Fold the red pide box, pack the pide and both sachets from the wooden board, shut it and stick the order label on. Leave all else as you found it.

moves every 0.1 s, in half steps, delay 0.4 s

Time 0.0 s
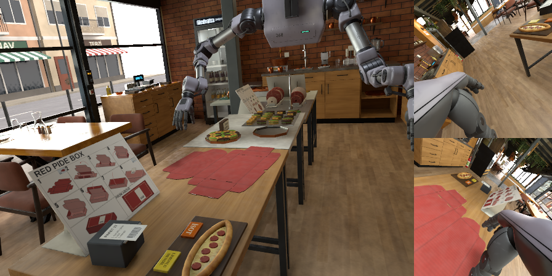C516 R467584623500600500461500408096t515488623i526605624m505606625r484606622l460602603e495496714 L656584476500600500539500592096t515512623i526395624m505394625r484394622l460398603e676538578

hold
R514494479503500500500t500503501i500497501m500496500r500496500l501497501 L473494508502508499500t500497501i500503501m500504500r500504500l501503501
R536486446506498501500t500507501i499493501m500493500r501493500l501495503 L433486525503522495500t500493501i499507501m500507500r501507500l501505503
R554478417509496498500t500510501i499490501m500490500r501490500l502493503 L402478534504532492500t500490501i499510501m500510500r501510500l502507503
R559476410510494500500t500511500i499490500m500489500r501490500l501494503 L396476536505534491500t500489500i499510500m500511500r501510500l501506503
R562476410510494500500t500510500i499490500m500489500r501490500l501495502 L395476538507534492500t500490500i499510500m500511500r501511500l501505502
R561478413510494500500t500510500i499490500m500489500r501489500l501494502 L395478538507534492500t500489500i499510500m500511500r501511500l501506502
R560478412512494498500t500511500i499490500m500489500r501489500l502492502 L393478539505536491500t500489500i499510500m500511500r501511500l502508502
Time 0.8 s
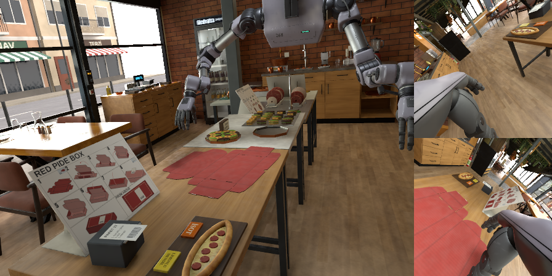C516 R472583616500600502462502408093t515493624i525600626m505601625r484601622l461598605e499505714 L647583480503600501548498588092t515507624i525400626m505399625r484399622l461402605e673539579

R559476413512496498500t500512500i499490500m500489500r501489500l502491502 L393478539505536491500t500489500i499510500m500511500r501511500l502509502
R559476413512496499500t500504500i500499500m500499500r500495500l502492501 L395476538507534492500t500496500i500501500m500501500r500505500l502508501
R559478413510496500500t501516498i499493499m500496499r500495500l502492500 L395478538508534491500t501484498i500507499m500504499r500504500l502508500
R545484434508496501500t499500500i500498500m500498500r500498500l500499500 L421484529505526493500t499500500i500502500m500502500l500501500
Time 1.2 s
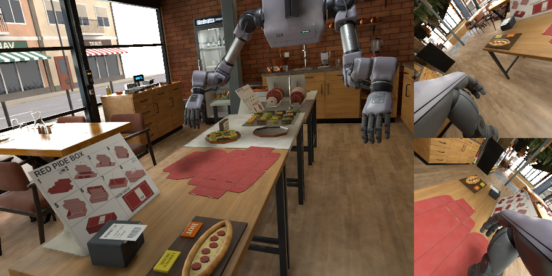C516 R484578598500600510466509407066t515506624i524587626m505587625r486587622l463590608e517535696 L626578488509599504567491573066t515494624i524413626m505413625r486413622l463410608e657540580

R524492469t500502500i500496500m500495500r500497500l500498500 L461492515t500499500i500504500m500505500r500503500l500502500
Rt500508499i500494499m500496500l500498500 L492500506t500492499i500506499m500504500l500502500
Rt502523495i499488498m500494499r500499500 Lt502477495i499512498m500506499r500501500
Rt500498500i500501500m500499500 Lt500502500i500499500m500501500
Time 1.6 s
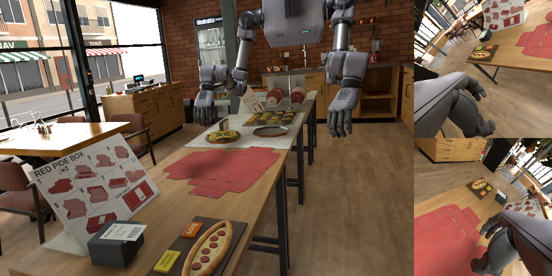C516 R496573580501599516469516406046t516519624i523579625m505580625r486579622l465579609e537549665 L604573495517598504582484554045t516481624i523421625m505420625r486421622l465421609e639537580

Ri500505501m500501501 Li500495501m500499501 B500501498
Rm500503501 Lm500497501 B501504493
B503508485
B505513477
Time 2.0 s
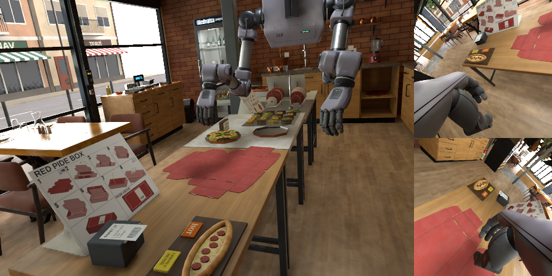C516 R498573579500598518469517406026t516532622i523570624m505574625r487577622l465578609e542549658 L602573497517598504584483552026t516469622i523430624m505426625r487423622l465422609e635535581

R499500498 B506517470
B507520464
B509524456
B510528450
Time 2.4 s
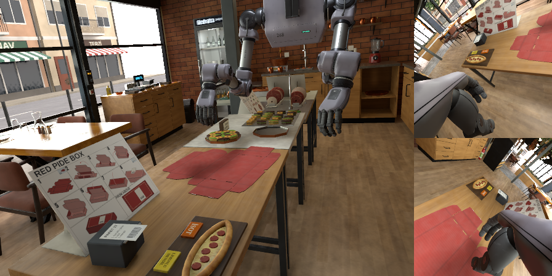C516 R498573581501598518466517407044t515517624i523577625m505577626r487577622l466578609e543549658 L599573496517598504585483550045t515483624i523423625m505423626r487423622l466422609e635535579

B511531444
B513534437
B515537432
B516540427
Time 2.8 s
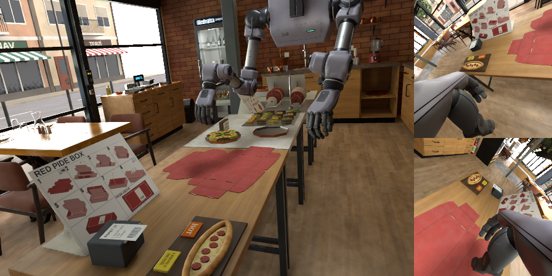C516 R497573588503598518456517412045t515517624i523577625m505577626r487577622l466578609e550549660 L588573492518598502590483540045t515483624i523423625m505423626r487423622l466422609e634535572

B517542423
B517544420
B518545417
B519547413
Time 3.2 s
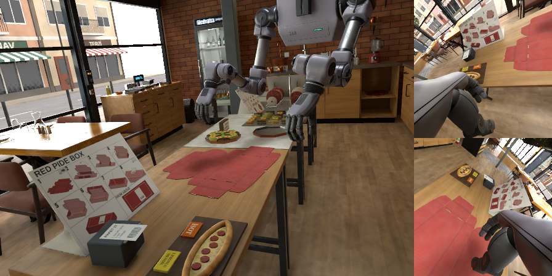C516 R497573599506598517441517421045t515517624i523577625m505577626r487577622l466578609e562549661 L570573488518598499596483523045t515483624i523423625m505423626r487423622l466422609e629535559

B520548412
B520548411
B520548411
B520548411
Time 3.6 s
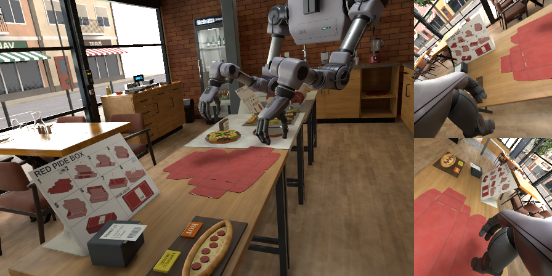C516 R501573614510598515424517437045t515517624i523577625m505577626r487577622l466578609e578549659 L547573489517598495598483500045t515483624i523423625m505423626r487423622l466422609e620535545

B520548412
B519547414
B518546415
B517543421
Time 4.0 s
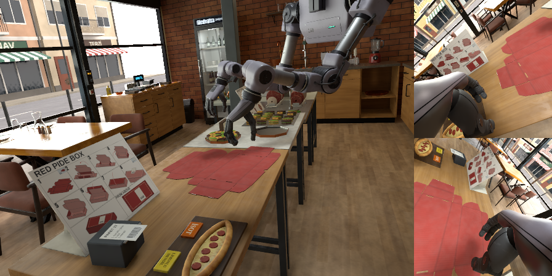C516 R509573628513598512411517458045t515517624i523577625m505577626r487577622l466578609e595549652 L521573496515598490595483475045t515483624i523423625m505423626r487423622l466422609e607535531

B517541424
B516540427
B514537432
B513535436
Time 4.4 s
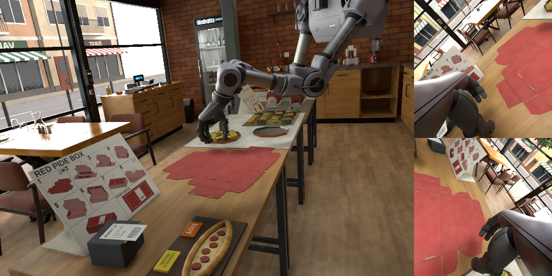C516 R520573639516598508403517481045t515517624i523577625m505577626r487577622l466578609e609549642 L499573508513598487586483453045t515483624i523423625m505423626r487423622l466422609e591535522

B512532441
B511529448
B509525455
B508521462
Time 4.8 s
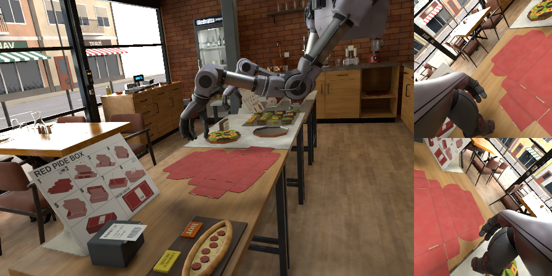C516 R531573647517598505401517501045t515517624i523577625m505577626r487577622l466578609e619549631 L484573523510598485575483436045t515483624i523423625m505423626r487423622l466422609e576535517

B506517469
B504513477
B503509484
B502504491
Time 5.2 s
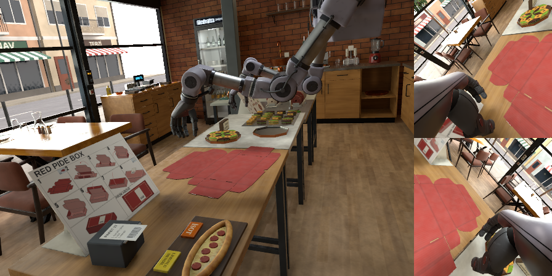C516 R539573651518598503403517515045t515517624i523577625m505577626r487577622l466578609e624549621 L475573534507598483565483426045t515483624i523423625m505423626r487423622l466422609e564535515

hold
hold
hold
hold
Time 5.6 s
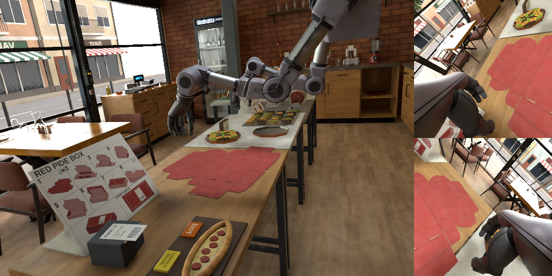C516 R543573652518598502404517521045t515517624i523577625m505577626r487577622l466578609e626549616 L472573540506598483560483422045t515483624i523423625m505423626r487423622l466422609e559535515

hold
hold
R500504500 L500504500
R500512500e500512500 L500512500e500512500
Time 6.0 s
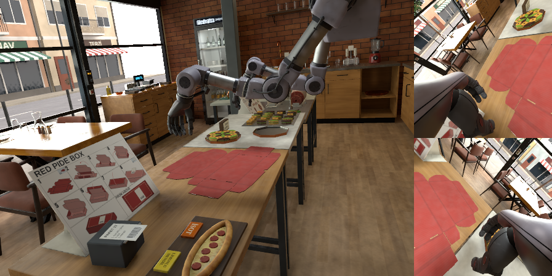C516 R543573652518598502404517522045t515517624i523577625m505577626r487577622l466578609e626549616 L471573540506598483560483422045t515483624i523423625m505423626r487423622l466422609e559535516

R500524500e500526500 L500524500e500526500
R502536499e498538501 L500536500e500538500
R500546500e500544500 L500544500e500544500
R500556500e503546498 L500554500e502548499
R500552500e503544498 L500554500e502546499
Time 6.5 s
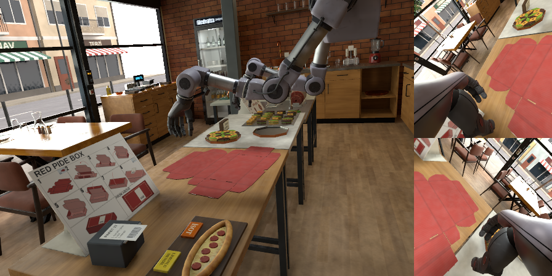C516 R543575652518598502404517522045t515517624i523577625m505577626r487577622l466578609e626550616 L471575540506598483560483422045t515483624i523423625m505423626r487423622l466422609e559536515

R500548500e502544499 L500548500e502544499
R500542500e500544500 L500542500e500544500
R500544500e500544500 L500544500e500544500
R500544500e500544500 L500544500e500544500
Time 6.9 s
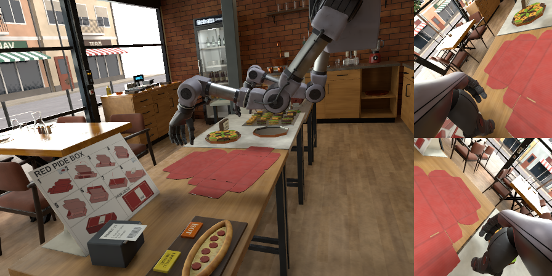C516 R543585652518598502404517522045t515517624i523577625m505577626r487577622l466578609e626559616 L471585540506598483560483422045t515483624i523423625m505423626r487423622l466422609e559545515

R500544500e500544500 L500544500e500544500
R500544500e500544500 L500544500e500544500
R500544500e500544500 L500546500e500546500
R500542500e500544500 L500544500e500544500
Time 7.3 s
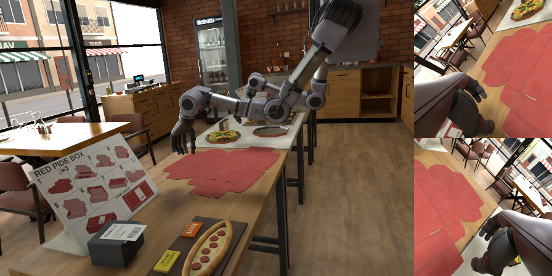C516 R543594652518598502404517522045t515517624i523577625m505577626r487577622l466578609e627568616 L471594540506598483560483422045t515483624i523423625m505423626r487423622l466422609e559554515

R500542500e498544501 L500540500e500544500
R500542500e498544501 L500540500e500544500
R500544500e500544500 L500544500e500544500
R500544500e500542500 L500544500e500544500
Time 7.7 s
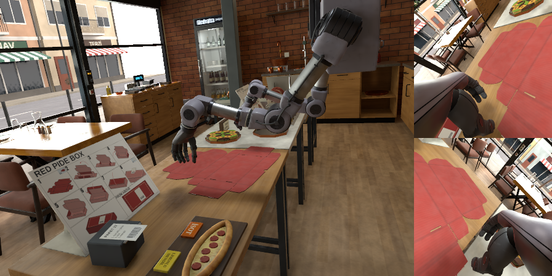C516 R543603652518598502404517522045t515517624i523577625m505577626r487577622l466578609e627577616 L471603540506598483560483422045t515483624i523423625m505423626r487423622l466422609e559563515

R500542500e500544500 L500542500e500544500
R500534500e497544502 L500534500e498544501
R500522500e495534503 L500522500e498534501
L500510500
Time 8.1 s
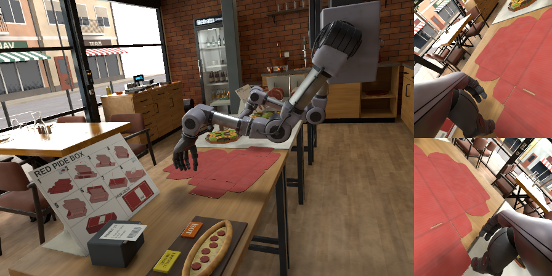C516 R543612652518598502404517522045t515517624i523577625m505577626r487577622l466578609e627586616 L471612540506598483560483422045t515483624i523423625m505423626r487423622l466422609e559572515

hold
L500502500
R500504500
hold
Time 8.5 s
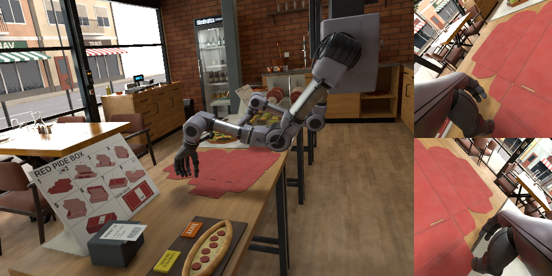C516 R543618652518598502404517522045t515517624i523577625m505577626r487577622l466578609e626595616 L472618540506598483560483422045t515483624i523423625m505423626r487423622l466422609e559581515

hold
R498500497 L500500496
R497504492500498500500 L501504490
R497518492 L502516489
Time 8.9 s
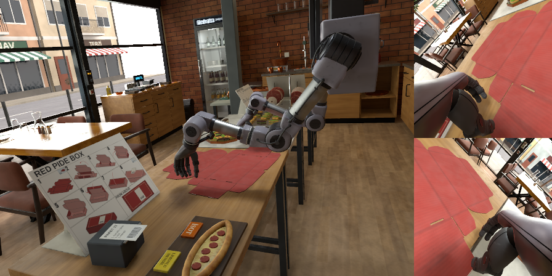C516 R543618652518598502404517522045t515517624i523577625m505577626r487577622l466578609e626595616 L472618540506598483560483422045t515483624i523423625m505423626r487423622l466422609e559581515

R501534494 L503532493
R503542498 L504542500
R502542499 L503542501
R502526499 L502528499
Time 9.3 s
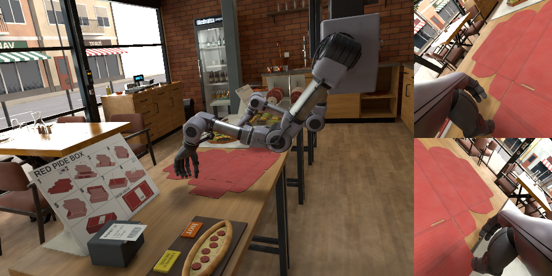C516 R542619651518598502404517521045t515517624i523577625m505577626r487577622l466578609e626595615 L472619539506598483560483422045t515483624i523423625m505423626r487423622l466422609e559581515

R500510500
hold
hold
R500500500
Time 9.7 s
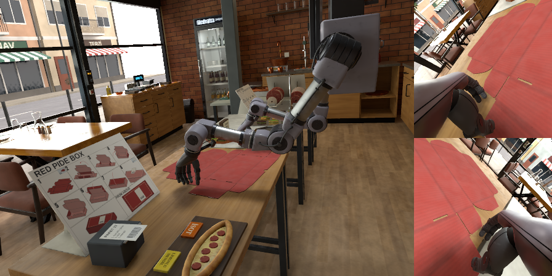C516 R543627651518598502404518521045t515517624i523577625m505577626r487577622l466578609e628596613 L472627539506598483560483422045t515483624i523423625m505423626r487423622l466422609e560582514

R502504499 L502504499
R503508498 L502508499
R503512498 L503512498
R502512496 L503512498
R502510496 L503510498
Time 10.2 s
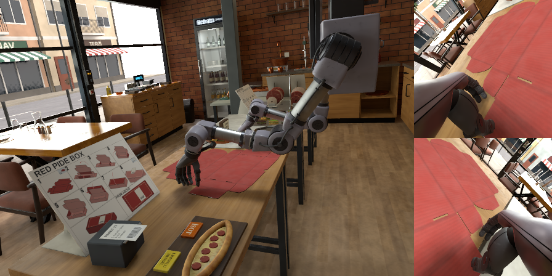C516 R543627651518598502404517521045t515517624i523577625m505577626r487577622l466578609e628596613 L472627538506598483560483422045t515483624i523423625m505423626r487423622l466422609e560583513

R503510498 L503510498
R500500500 L500500500
hold
hold
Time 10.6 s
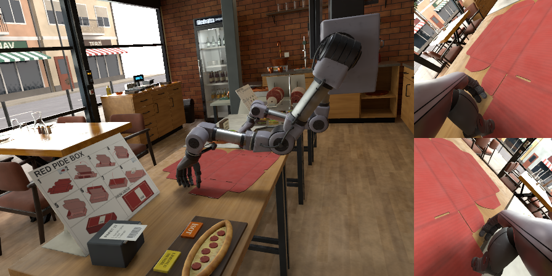C516 R543629650518598502404517521045t515517624i523577625m505577626r487577622l466578609e629596612 L473629538506598483560483422045t515483624i523423625m505423626r487423622l466422609e561583513

hold
hold
hold
R507500493499500498500 L512500497499498498500
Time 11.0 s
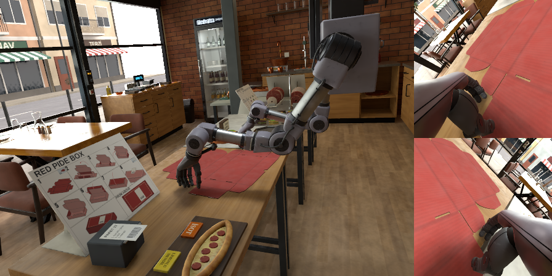C516 R543630650518598502404517521045t515517624i523577625m505577626r487577622l466578609e629596612 L473630538506598483560483422045t515483624i523423625m505423626r487423622l466422609e561583513

R514500484 L523500492
R520502480 L535502487
R525502479500498500500 L539502482500498500500
R529500482500494500500 L551502477500494500500
R534502483500492500500 L565502468499492498500
R539502480499490498500 L578502459499490498500i500501500
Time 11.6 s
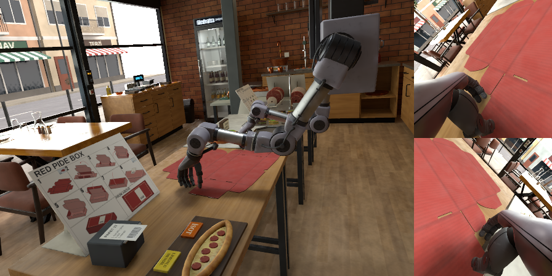C516 R545629649519598501404518521045t515517624i523577625m505577626r487577622l466578609e630596611 L475629538507598483561482422045t515483624i523423625m505423626r487423622l466422609e563584513

R541502479499490498500i500499500 L582502457499490498500
R543502477499490498500 L583502456499490498500
R543502477500490500500 L582502457501490497500i500501500
R543502477500490500500 L585502458501490497500
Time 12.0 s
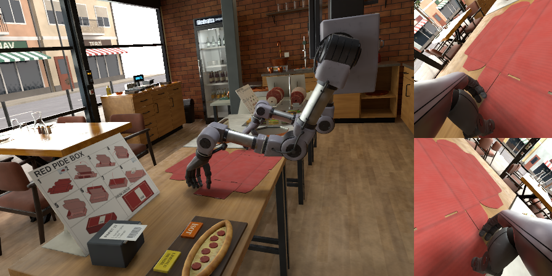C516 R550629645518598502403517518045t515517624i523577625m505577626r487577622l466578609e636597608 L485629533507598483563483425046t515483624i523422625m505423626r487423622l466422609e573590510

R544502476499490498500 L581502460499492498500
R551502477499494498500 L576502463499494498500
R556502476 L566502470
R546502480 L550502478
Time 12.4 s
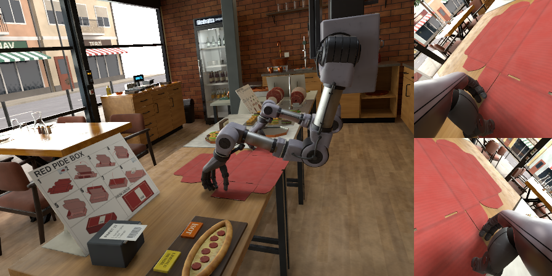C516 R558629641518598503402517511045t515517624i523577625m505577626r487577622l466578609e644597606 L501629524508598484569483430046t515483624i523423625m505423626r487423622l466422609e590595505

R527500487 L527500487
R509498499 L507496496500500500500i500501500
R497488507 L492488498
R491462513 L486462500
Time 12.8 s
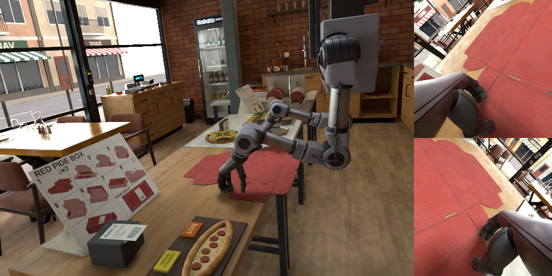C516 R568629636518598504402518506045t515517624i523577625m505577626r487577622l466578609e655595603 L517629517509598484572483433045t515483624i523423625m505423626r487423622l466422609e605597499

R487440513 L481440500
R490454511 L486454500i500499500
R496480505 L494482499
hold
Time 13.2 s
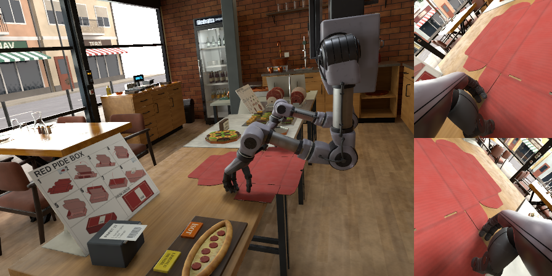C516 R572629635518598504402518506045t515517624i523576625m505577626r487577622l466578609e659594603 L520628515509598484572483433045t515483624i523424625m505423626r487423622l466422609e608597498

L502500499
Ri500501500
Rt516508501i501511500m500504501r500501500
Rt540526494i503531496m500518502r499512501l499504499
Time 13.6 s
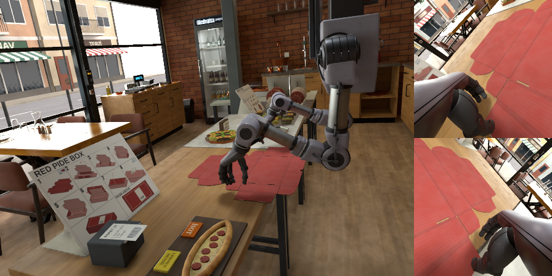C516 R570620637518598504402518506045t515517624i523576625m505577626r487577622l466578609e656595608 L517620515509598484572483433045t515483624i523423625m505423626r487423622l466422609e603597498

Rt551548478i506554482m500551495r497534498l497513498
Rt537563461i505549477m500566479r495552487l493531488
Rt500564456i504534476m500548481r495552476l492534482
Rt483543470i502515486m500526482l494526483
